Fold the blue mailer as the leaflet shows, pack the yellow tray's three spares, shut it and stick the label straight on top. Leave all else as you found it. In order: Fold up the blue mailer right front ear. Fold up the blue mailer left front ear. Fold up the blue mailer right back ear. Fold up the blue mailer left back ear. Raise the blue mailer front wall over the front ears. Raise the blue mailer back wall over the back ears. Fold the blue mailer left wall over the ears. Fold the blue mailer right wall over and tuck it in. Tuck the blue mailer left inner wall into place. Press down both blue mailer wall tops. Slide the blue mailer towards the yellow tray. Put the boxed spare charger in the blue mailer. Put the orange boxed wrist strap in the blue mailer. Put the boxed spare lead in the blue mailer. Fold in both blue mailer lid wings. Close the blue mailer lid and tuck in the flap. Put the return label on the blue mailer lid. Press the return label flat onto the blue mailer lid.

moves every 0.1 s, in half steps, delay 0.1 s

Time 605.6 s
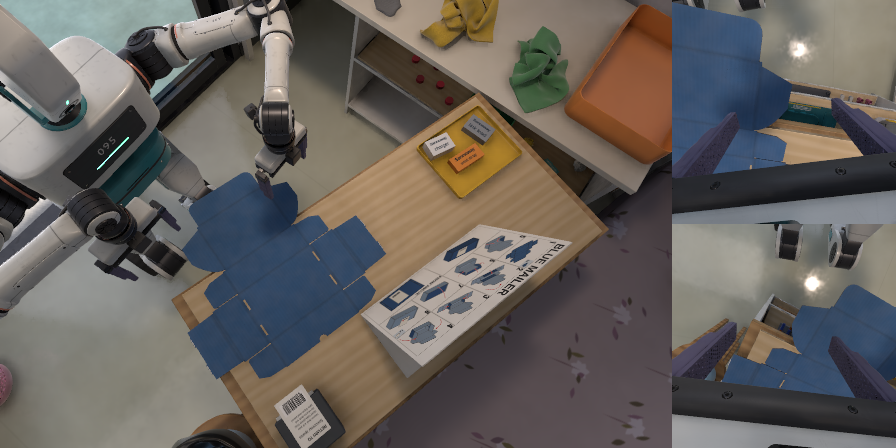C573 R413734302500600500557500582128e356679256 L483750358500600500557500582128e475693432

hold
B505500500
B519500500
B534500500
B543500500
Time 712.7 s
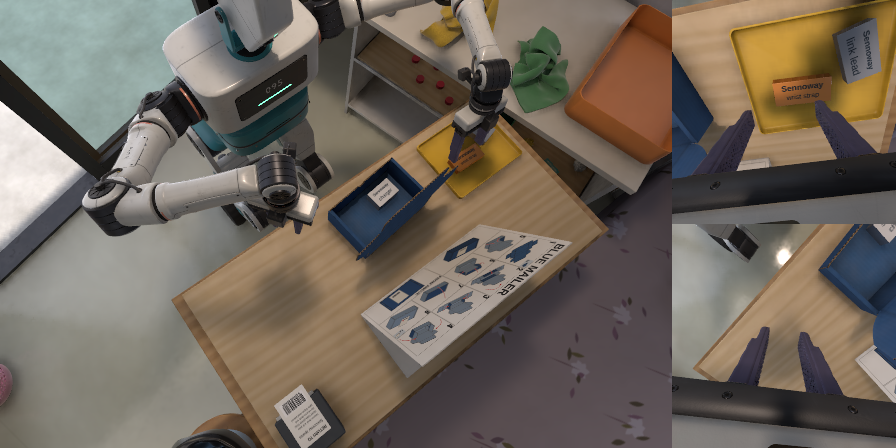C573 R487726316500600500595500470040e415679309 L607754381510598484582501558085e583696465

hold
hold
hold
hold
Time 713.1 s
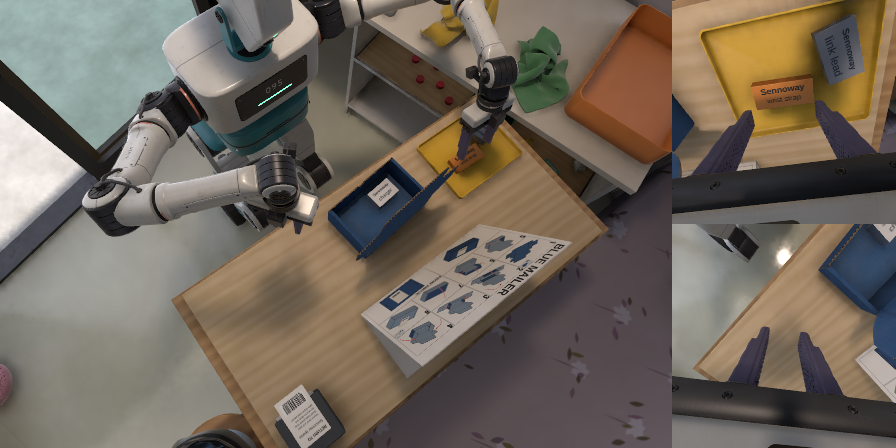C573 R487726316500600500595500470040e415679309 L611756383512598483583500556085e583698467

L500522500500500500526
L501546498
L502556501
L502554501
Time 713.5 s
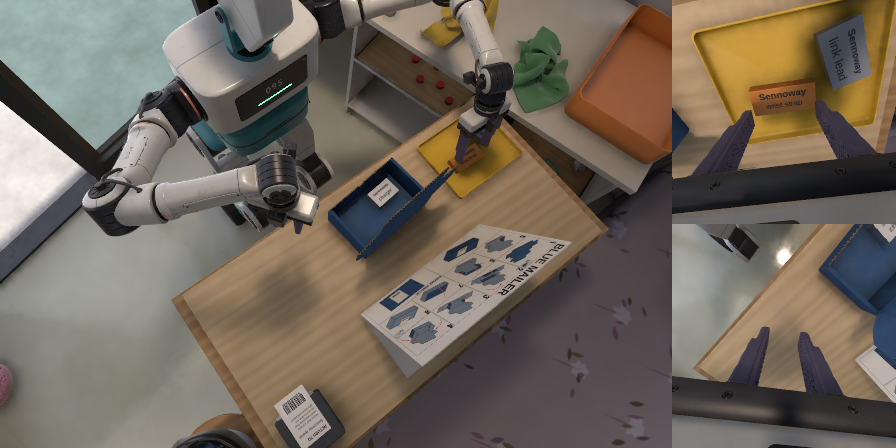C573 R488726316500600500595500470040e415679309 L612763383512598483583500556087e583699467

L500552500
L500548500
L500528500
L500508500
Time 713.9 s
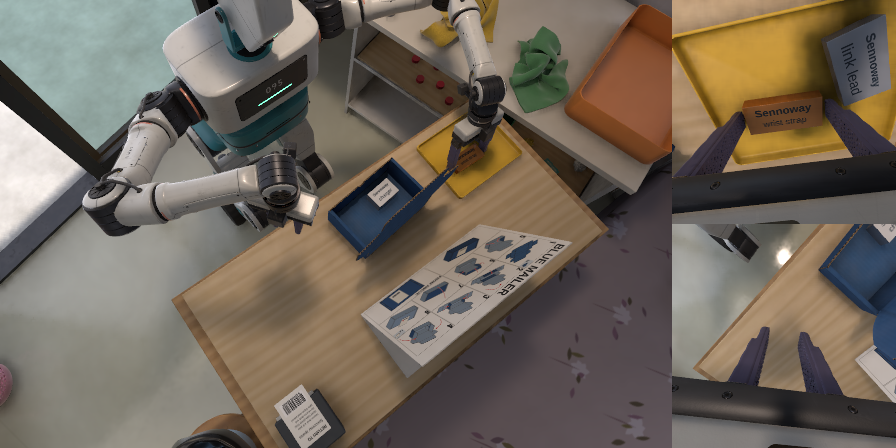C573 R487726316500600500595500470040e415679309 L612774383512598483582500557111e584703467

L500500500
hold
L500500500500502500480
hold
hold
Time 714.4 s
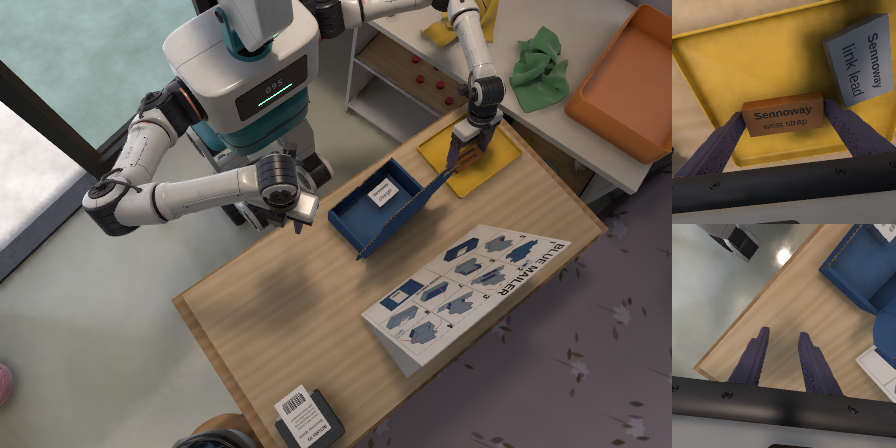C573 R487726316500600500595500470040e415679309 L612774383512598483583500556111e584703467

hold
hold
hold
L498492499500500500492
L492450494
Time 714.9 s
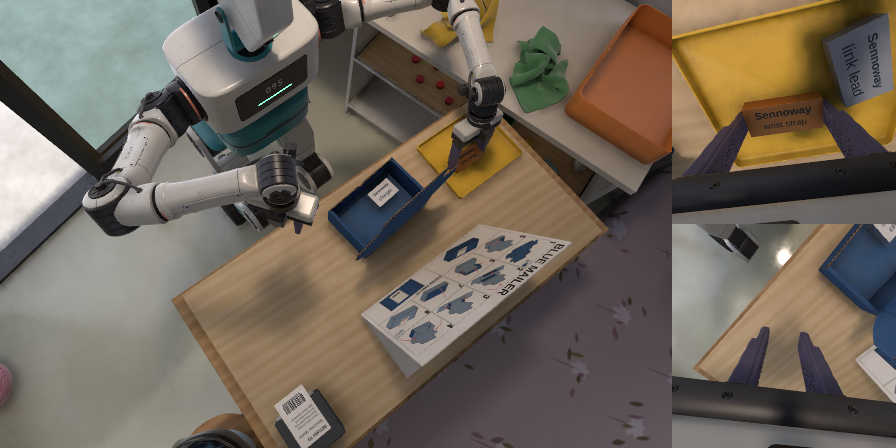C573 R487726316500600500595500470040e415679309 L612774383512598483583500556098e584703467

L479410484500498500500e495464488
L449418464e495458470
L418450441502496501500e496464451
L404470429e497470437
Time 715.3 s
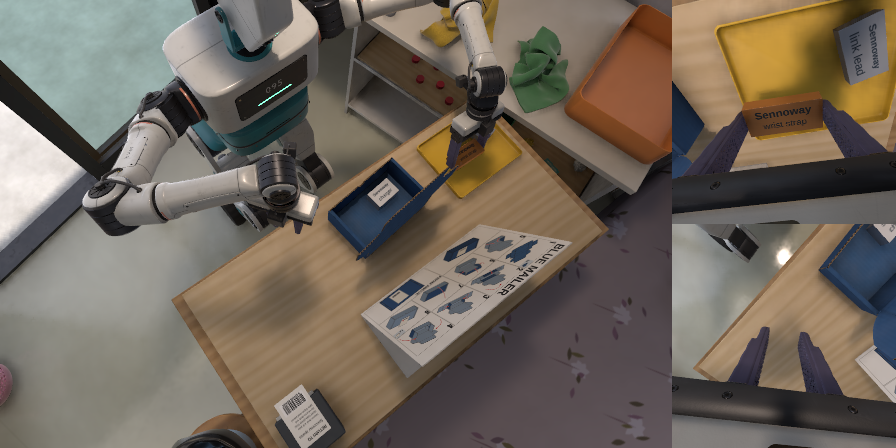C573 R487726316500600500595500470040e415679309 L604759377512598483582500557098e583698464

L399476429500496500500e492468433
L398482431499492502500e489468431
L397488433499490502500e484472426
L399490429499492502500e477474418
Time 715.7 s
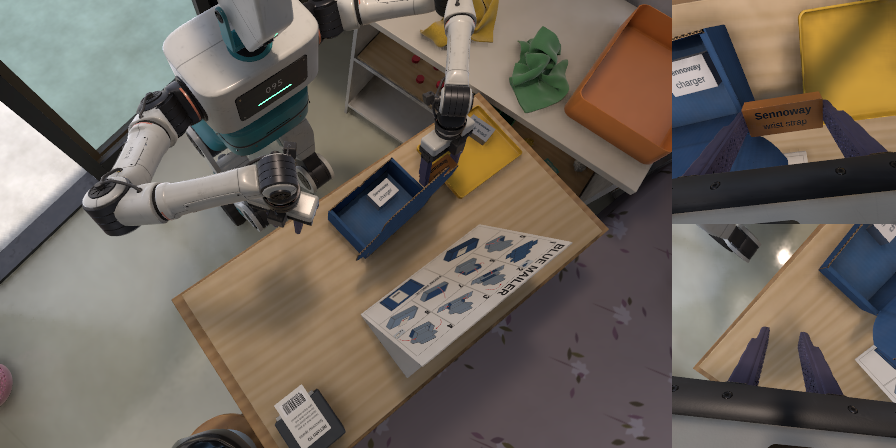C573 R487726316500600500595500470040e415678309 L582754362513598484579500561098e582690449

L403490427499492502500e469474412
L409482419497490501500
L423480419498492499500
L453486448500496500500
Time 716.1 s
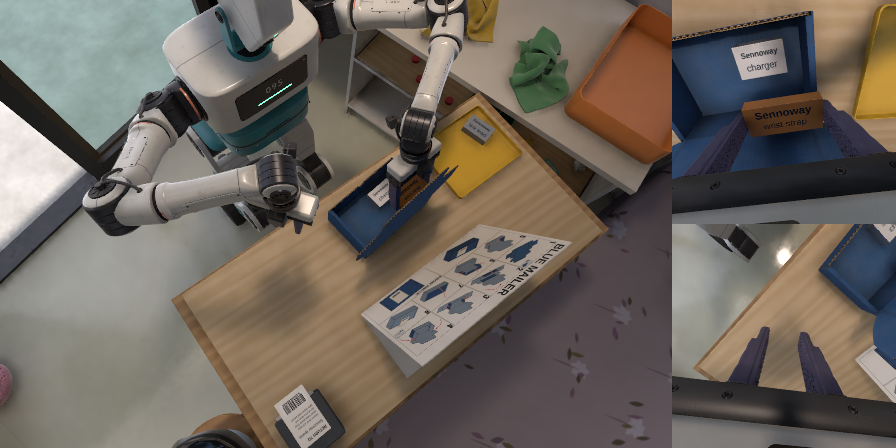C573 R487726316500600500595500470040e415678309 L561751345514598485574500567098e575684429

hold
hold
hold
L500500500
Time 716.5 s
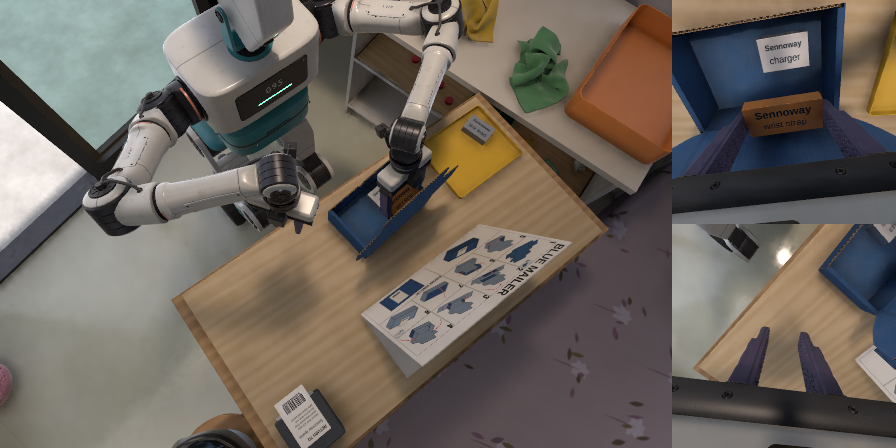C573 R488726316500600500595500470040e415678309 L558750340514598485574500568098e571683422

hold
L500520500
L500558500
L503584499
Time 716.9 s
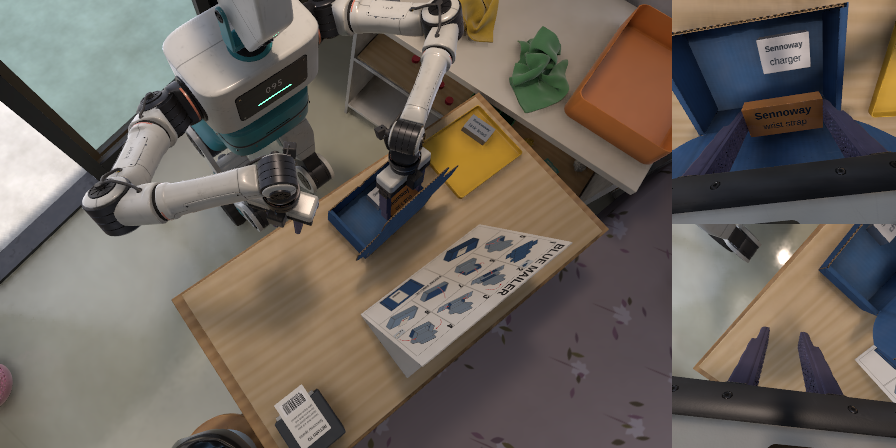C573 R487726316500600500595500470040e415678309 L557753340514598485574500568098e571684422

L501590498
L500578500e507528495
L499558502
L500534500
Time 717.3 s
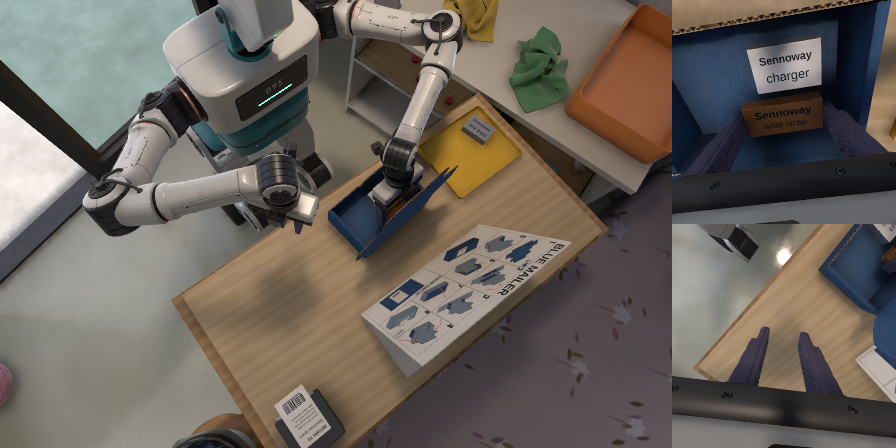C573 R487726316500600500595500470040e415679309 L558771340514598485574500568098e574691420

L500514500
hold
hold
L500500500500500500512
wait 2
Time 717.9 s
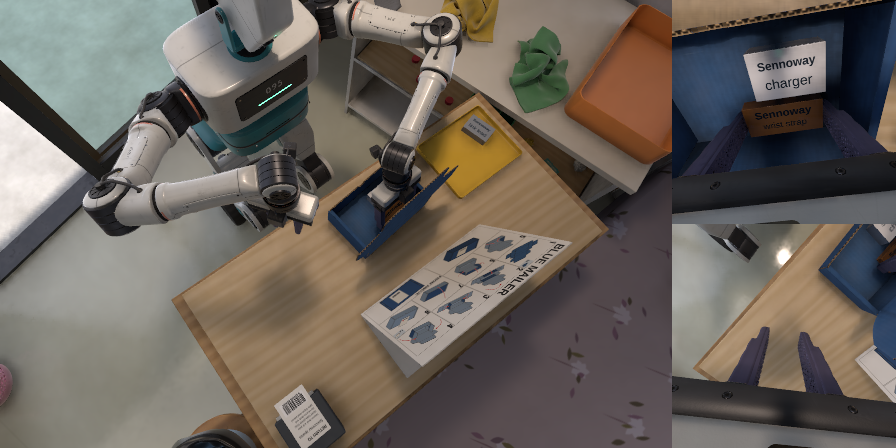C573 R487726316500600500595500470040e415679309 L558774340514598485574500568098e574693419

hold
hold
hold
L500490500
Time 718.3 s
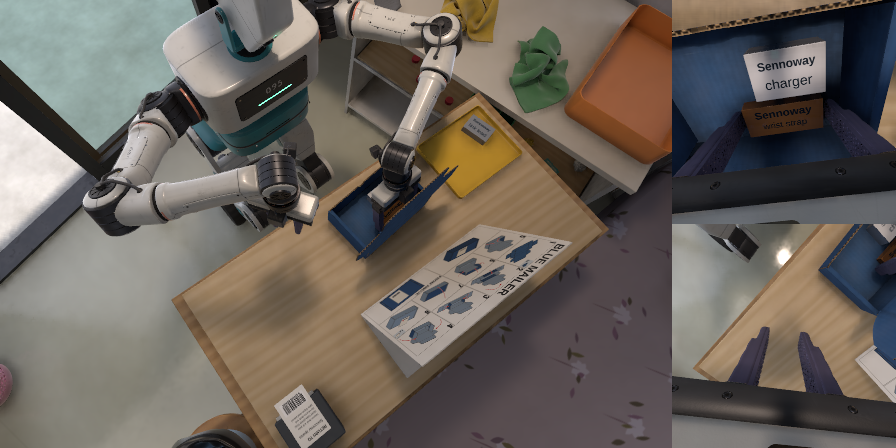C573 R487726316500600500595500470040e415679309 L558774340514598485574500568110e574693419

L500448500
L501402503
L501390521
L505406543501498503500
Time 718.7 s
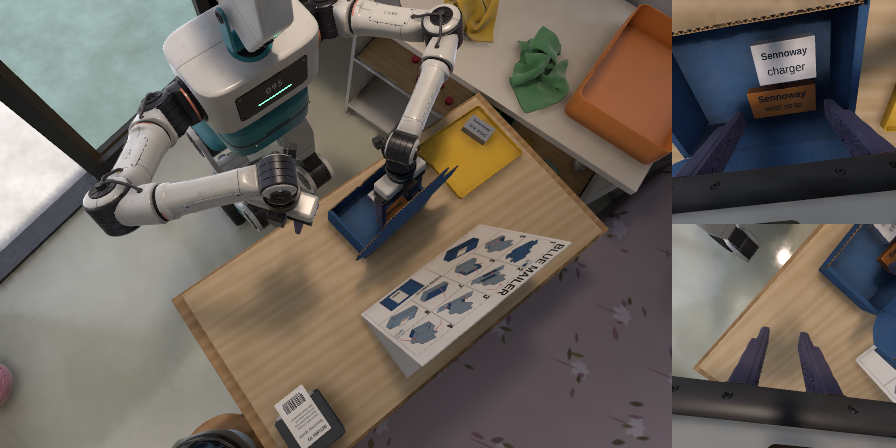C573 R487726316500600500595500470040e415679309 L558760341514598484574500568110e573689421

L519450575504496505500e519476571
L535490602506496505500e531496593
L552508608506496505500e535514602
L565510604506494505500e529524601
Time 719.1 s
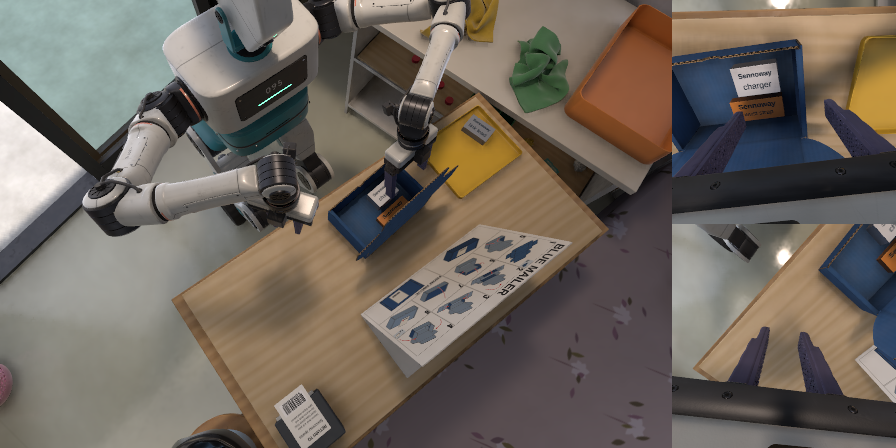C573 R487726316500600500595500470040e415679309 L563751359512598487572501569110e577684436

L575510598508494506500e522530597
L582512594508494506500e515534589
L586512590508494506500e508532583
L588512587507494504500e502530573
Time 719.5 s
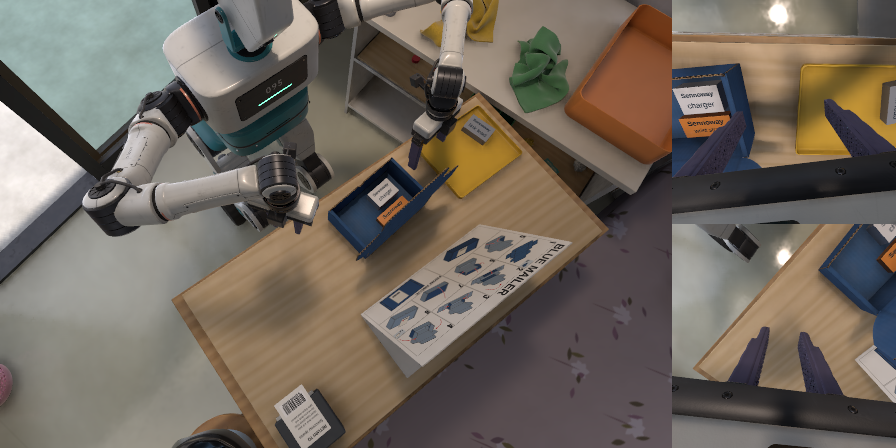C573 R487726316500600500595500470040e415679309 L577752377508599491569501572110e582690458

L591510581507494504500e499530563
L595508577507494504500e497526548
L602510569507494504500e498518530
L606510560507494504500
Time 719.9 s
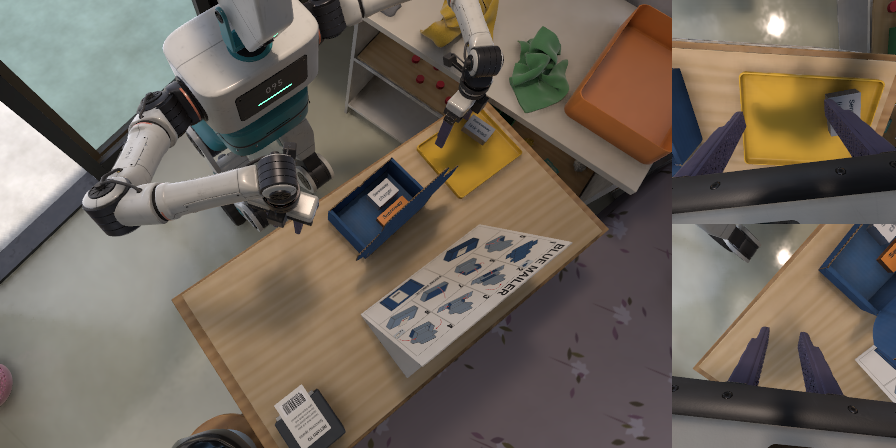C573 R487726316500600500595500470040e415679309 L599755398503600496566501575110e581697473

L612508545507494504500
L608508531505496503500
L569506516504498502500
hold
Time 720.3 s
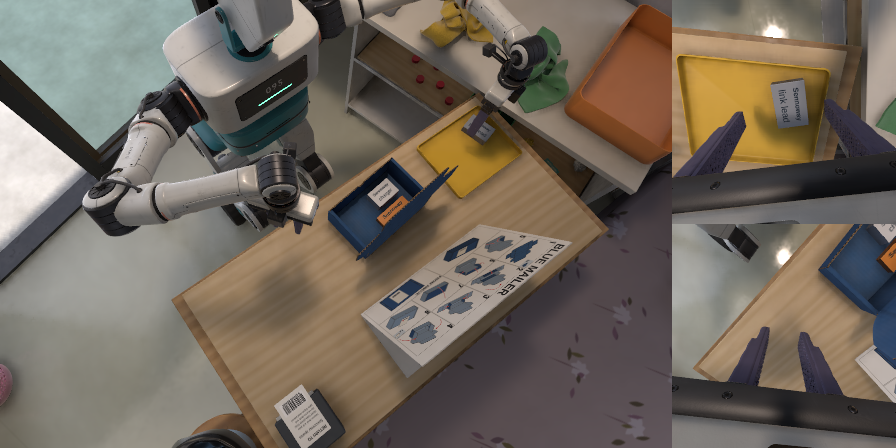C573 R488726316500600500595500470040e415679309 L622756407499600499563501577110e582699471

hold
hold
hold
hold
